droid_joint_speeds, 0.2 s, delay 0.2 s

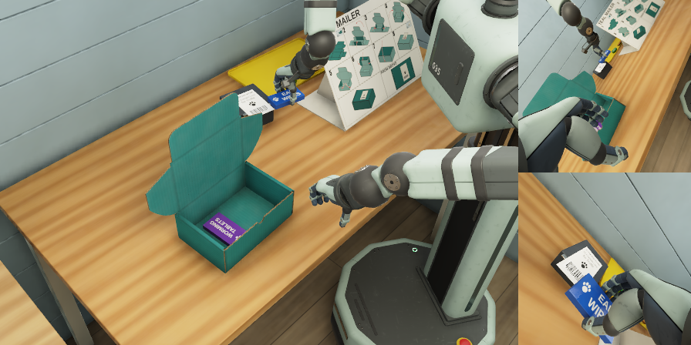R joints 122 16 22 129 63 14 75, 389 -313 128, -1 0 -100, 36 -93 0, 41, tips 13 8 105, 18 62 105, 3 62 106, -11 61 102. L joints 131 55 32 121 21 -18 -99, 415 173 198, 1 -4 -100, -26 96 -4, 55, tips 12 -6 104, 18 -73 105, 3 -73 105, -10 -73 102. Torso joints 780. Base. Camera 711 843 1010, -15 -70 -70, -98 21 0

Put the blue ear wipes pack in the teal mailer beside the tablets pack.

[-0.01, -0.45, 0.40, 0.05, -0.09, 0.41, -0.67, 0.67, -0.005, 0.004, 0.000, -0.004, 0.005, 0.001, 0.000, 0.000, 0.000, 0.000, 0.000, 0.000, 0.01, 0.00, 0.00, 0.00, 0.00, -0.01, 0.01, 0.32, 0.000, 0.000, 0.000, 0.000, 0.000, 0.000, 0.000, 0.000, 0.000, 0.000, 0.000, 0.000, -0.003, 0.000, 0.000, 0.00]
